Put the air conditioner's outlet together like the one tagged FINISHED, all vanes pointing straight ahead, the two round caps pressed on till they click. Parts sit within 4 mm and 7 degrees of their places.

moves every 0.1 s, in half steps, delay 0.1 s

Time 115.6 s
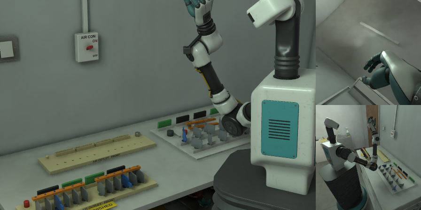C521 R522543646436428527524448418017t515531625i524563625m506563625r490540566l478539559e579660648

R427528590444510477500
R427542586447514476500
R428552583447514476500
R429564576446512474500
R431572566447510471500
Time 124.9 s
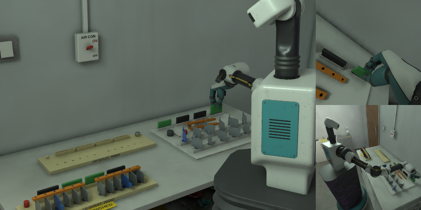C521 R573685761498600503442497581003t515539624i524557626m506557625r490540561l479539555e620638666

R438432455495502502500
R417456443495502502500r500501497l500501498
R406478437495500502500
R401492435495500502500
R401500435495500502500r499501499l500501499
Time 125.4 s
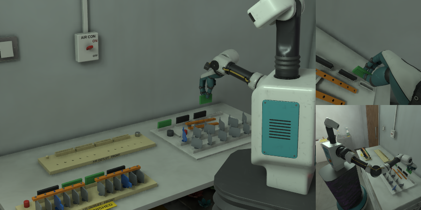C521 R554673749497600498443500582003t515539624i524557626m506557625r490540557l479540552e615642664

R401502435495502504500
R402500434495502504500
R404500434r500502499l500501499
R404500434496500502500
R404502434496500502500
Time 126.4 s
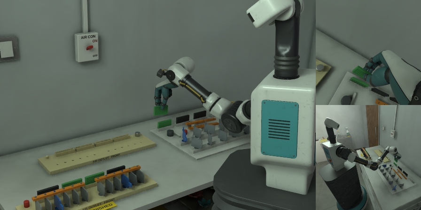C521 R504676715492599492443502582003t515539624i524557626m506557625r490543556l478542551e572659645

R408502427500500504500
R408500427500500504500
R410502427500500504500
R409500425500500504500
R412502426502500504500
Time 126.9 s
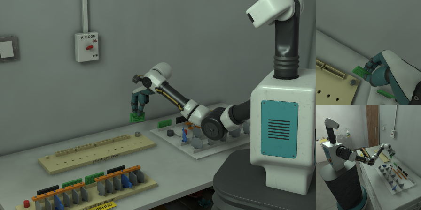C521 R479677696489599491443501582003t515539624i524557626m506557625r490543556l478542551e554658630

R410502422502500504500
R415502424502500505500
R422504425502500505500t501518494i498490496
R437510438502500504500
R453514453500500504500
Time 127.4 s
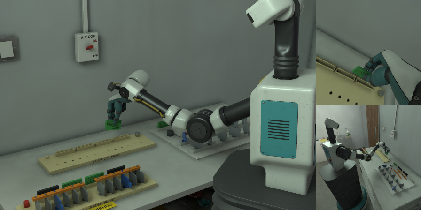C521 R457679677485599493443498582003t515539625i523556626m506557625r490543556l478542551e542654616

R471514469
R489506485501500502500
hold
hold
hold
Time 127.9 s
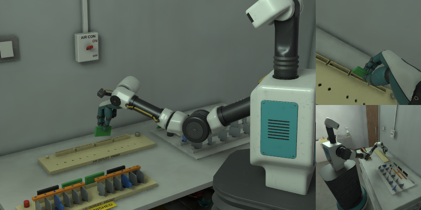C521 R452681672484598493443497582003t515539625i523556625m506557625r490543556l478542551e540653614

hold
hold
R502496499
hold
R502496499
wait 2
R499510498500502500500
R499524498501504502500
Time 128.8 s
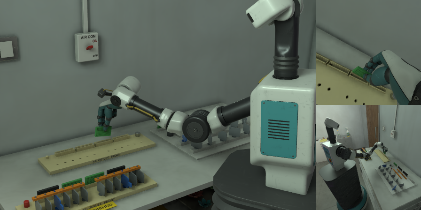C521 R452682673484598493444497583003t515539625i523556625m506557625r490543556l478542551e540653614

R500526496501504502500
R503518497
R504512500501500497500
R507510501506500493500
R499506498512500483500
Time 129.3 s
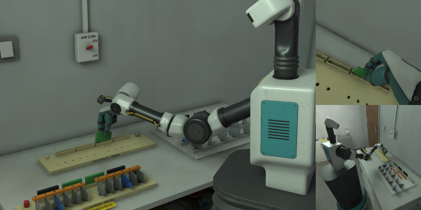C521 R452688673485599495445496583003t515539625i523556625m506557625r490543556l478542551e541654613

R491504491517500475500
R491500489513500481500
R493500490
R498502495502500499500
R501504497
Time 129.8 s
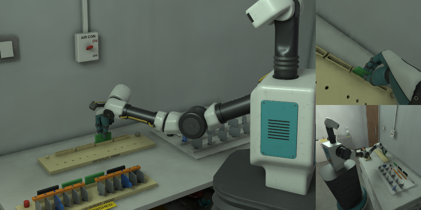C521 R451689672497600503445496583003t514539625i523556625m506557625r490543556l478542551e537648612

hold
hold
R503508497t504527487i498487494m500487493
R503514497t505533483i497484493m499484491
R505518496t505533483
R505522496
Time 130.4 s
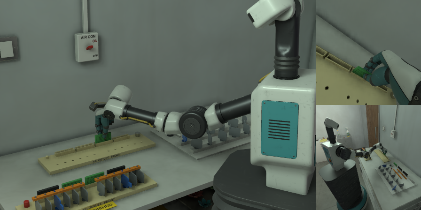C521 R451690672497600504444495583002t514539624i523556625m503556625r490543556l478542551e537649611

R507524497t506533483i497483493m504485492
R507526497
R507524497
hold
R505516496
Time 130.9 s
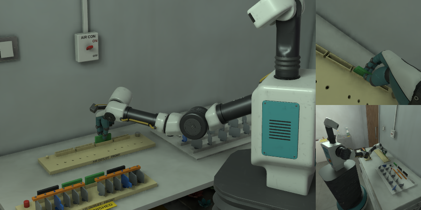C521 R451691672496600504444494583002t515540624i522556625m507556625r490543556l478542551e537649611

R504510498i498482492m498484491
R502508499
R501506497
Rt503533483i496484492m496484491
R502506495500500500500
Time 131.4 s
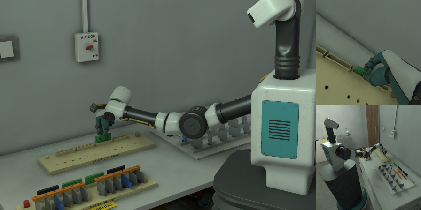C521 R451691672497600503445495583002t516539624i524556625m509556624r490543556l478542551e537649612

R503506497
hold
Rt504525489i499486494m500488494
Rt501509497i500495498m501496498
Rt500499500i500501500m500501500
Rt500497500i499503500m500503500
Rt500495500i499505500m499505500
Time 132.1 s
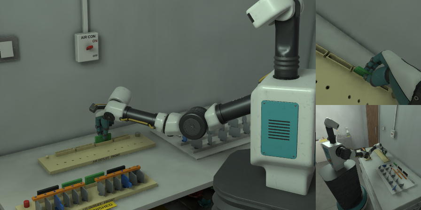C521 R451691672497600504444495583005t514538624i522558625m505558625r490543556l478542551e537649611

Rt501481500i500517500m500516500r500500503l500498504
Ri502515500m501515500r500499504l500499503
Rt501488500i502510500m502510500r500498507l501498505
Ri502502500l501500503
Rm501500500r500500503l500500503
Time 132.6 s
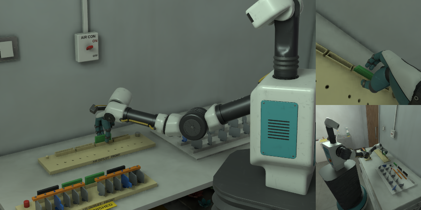C521 R452692672497600503445496583039t515520624i523574625m506574625r490541562l478540555e537650611

R501492497r500500502l500500502
R505476496r500500502
R513456494
R535446491r500499501l501500501
R560446488500498500500r500499501
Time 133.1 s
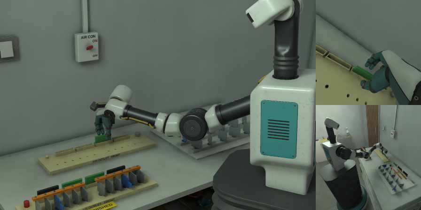C521 R453687671497600503445495583040t515519624i524574625m506574625r490541565l478540558e539653610

R585464488499494498500
R601478492499492498500l500499501
R607496500499492498500
R609506508498492496500
R608512521498492496500
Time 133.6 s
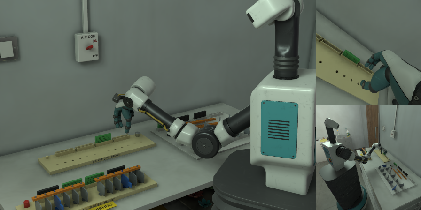C521 R474680670496600503441495580040t515519624i524574625m506574625r490540566l479539559e550667609

R607514533497490497500
R602514546498490496500
R595512554499490498500
R585514562499490498500
R580514571499492498500
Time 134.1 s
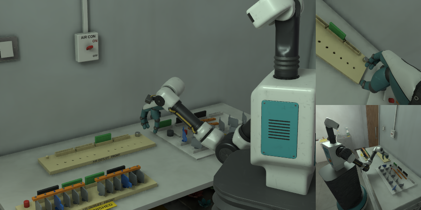C521 R503685682498600502434498575040t515519624i524574625m506574625r490540566l479539560e579677626

R570514574499494498500
R558514570498494501500
R543518557498496501500
R531518543500498500500
R514512522
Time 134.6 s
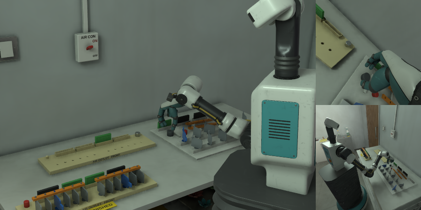C521 R517690699499600500430499571040t515519624i524574625m506574625r490540566l479539560e597672641

R505502506
hold
hold
hold
R500510500
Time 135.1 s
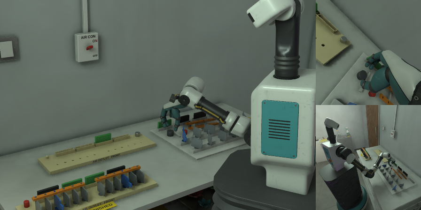C521 R519691702499600500430499571040t515519624i524574625m506574625r490540566l479539560e599671642

R500524500
R499528498
R501520497
R501510497
hold
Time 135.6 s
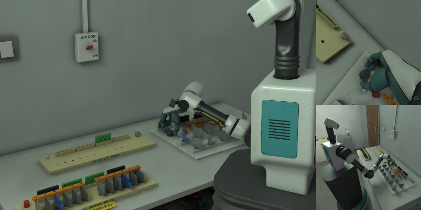C521 R519697702499600500430499571040t515519624i524574625m506574625r490540566l479539560e599673640

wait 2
Rt500505500i500495500m500496500
hold
Rt500505500i500495500m500496500
Rt500504500i500495500m500496500
Rt500504500i500495500m500496500
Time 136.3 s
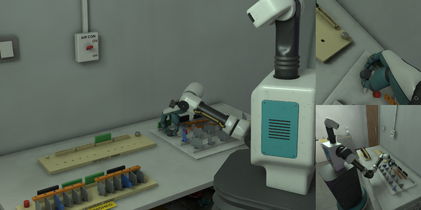C521 R519697702499600500430499571029t515524624i524568625m506570625r490540566l479539560e599673640

Rt500504500i500495500m500496500
Rt500499500i500500499m500496500
Rt500499500i500501500m500496501
Rm500496500
Rt500504499m500500499
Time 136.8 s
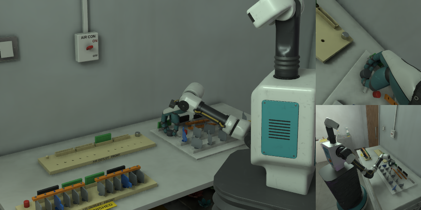C521 R519697702499600500430499571025t515525625i524566625m506564626r490540566l479539560e599673640

Rt501509498i499497499m500499499r500500499l500500499
Rr500500497l501500497
R499488492t500506499m500497499
R496474482502502499500t500506499i500496499m500496498r500500497l501501497
R487464466502510499500t500507498m500495498r500500497l501500497
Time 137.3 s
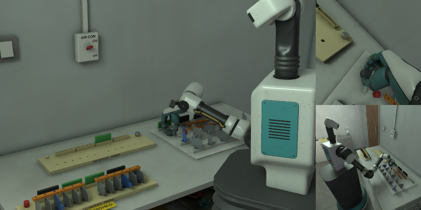C521 R518696701499600501430499571023t515527624i523566625m506564625r490540563l479539557e599673640

R475462445500520500500t500508498r500500497l500500498
R465468437500530500500t500509498i499496499r500500497l500500498
R460476441500536500500t500510498i499495499r500500497l500501498
R458484451500538500500t501511498m499494498r500501497l500501498
R458488464500538500500t501512497i499494499l500501498
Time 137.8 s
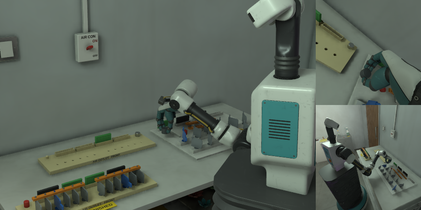C521 R511689688499600501448499585022t515528624i523566625m506564625r490540559l479540553e581678625

R459490477500538500500
R457492487500540500500m500494498r499501499l500501499
R454494496499540498500
R450494507500540500500
R445494518502538499500r500502499
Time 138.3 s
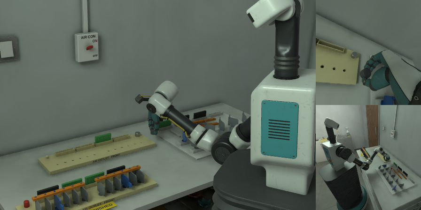C521 R499688685500600500481500598022t515528624i523566626m506564625r490541557l478541551e561672617

R440496532502536499500
R442500537500530500500
R455508536501522502500
R472508526501512502500
hold
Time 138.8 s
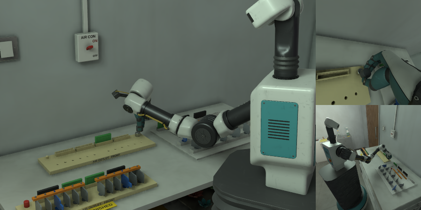C521 R485689693500600501507499600022t515528624i523566626m506564625r490543556l478541551e547657621

R500498500500502500500
hold
hold
hold
R502510495503498503500
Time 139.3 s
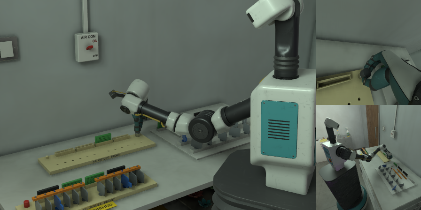C521 R484690694500600501509499600022t515528624i523566626m506564625r490543556l478541551e546656622

R503522492504498505500
R504524494t500511497i500494498l500501500
R503516497503500501500
R501508497
R501502497
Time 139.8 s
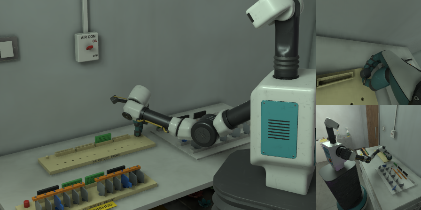C521 R485695693498600503508497600021t514528624i524565625m506564625r490543556l478542551e549660620

hold
hold
Rt500506499i499497499m500497499
Rt499500500i499500500m500499500
Rt500498500i500502500m500502500
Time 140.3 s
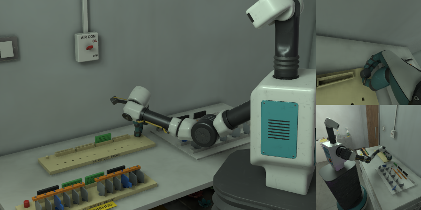C521 R485695693498600503508497600023t514527624i524566625m506564625r490543556l478542551e549660620

Rt500496500i501504500m500504500
Rt500496500i501505500m500505500
Ri500503500m500505500r500500501l500500501
Rt501498500r500499502l501498503
Rr500498506l501497504
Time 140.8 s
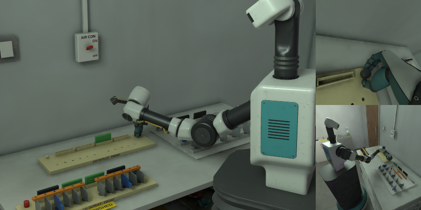C521 R485695693498600503508497600033t514523624i524571625m506570625r490543557l478542552e549660620

R501490497r500499504l500499504
R501480497i500501500l500500502
R499470498498500496500r500500502l500500502
R497466499496500491500
R497472497495500489500r500500502l500500502
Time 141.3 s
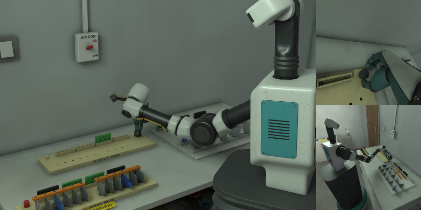C521 R485691693501600502508498600034t514522624i524571625m506571625r490541562l478540557e547657621

R498486496497500493500r500500502
Rr500500502l501500502
hold
Rr500499501
Rt501505500i500496500m500495500r500499501l500499501
hold
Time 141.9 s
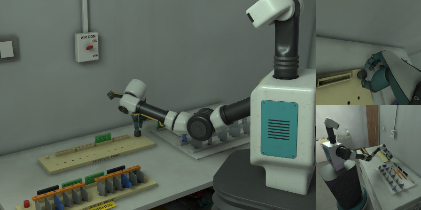C521 R484690693504600500508500600032t515523624i524571625m506570625r490540565l479539559e545655621

Ri500496500m500495500r500500501
Rt500504500i500496500m500495500
Rt500504500i500496500m500495500
Rt500504500i500496500m500495500
Rt500504500i500495500m500495500
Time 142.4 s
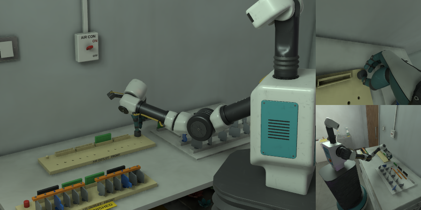C521 R484690693504600500508500600017t515530624i524564625m506561625r490540566l478539560e545655621

Rt500504500i500495500m500495500
Rt500504500i500495500m500495500
Rt500504500i500495500m500495500
Rt500504500i500495500m500495500
Rt500504500i500495500m500495500
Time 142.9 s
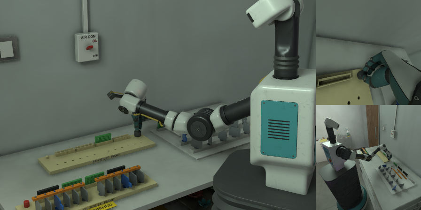C521 R484690693504600500508500600004t515536624i524556625m506553625r490540566l478539560e545655621

Rt500504500i500495500
Rt499504500i499496500
R501498497t499504500
R502504499t500503499i499498499m500498499l501500499
R502512499t501508497i499495498m500496498r500500498l501501498
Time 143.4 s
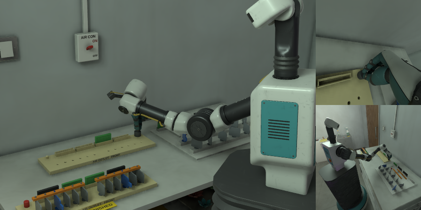C521 R484690693504600500508500600000t515541625i523551626m506550626r490540566l479539560e545655621

R504514498r500500497l501500497
R505516496t501506498m500497498r500500497
R504522494t501510496i499495498m500495497r500500497l500500497
R504526494t501513496i498494498m499494497r500500497
Rt501513495r500500497l501501498
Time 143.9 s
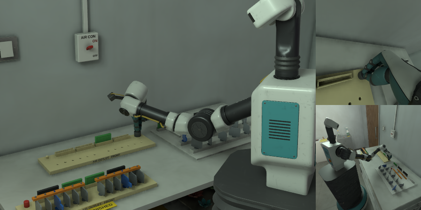C521 R484691694503600501508498600000t515542624i524550625m506549625r490540562l479539555e545655621

Rr500500497l501501498
R505524496497500497500l500501498
Rr500501497l500500498
hold
R504526494l500501498
R506532493
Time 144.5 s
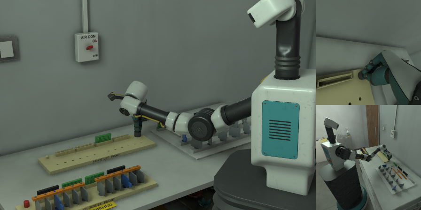C521 R484691694503600501508499600000t514542624i523549625m505549625r490541557l479540552e545655622

R506538493r499501499
R506542493
R507546492
Rr500502499
R496502502500500500500
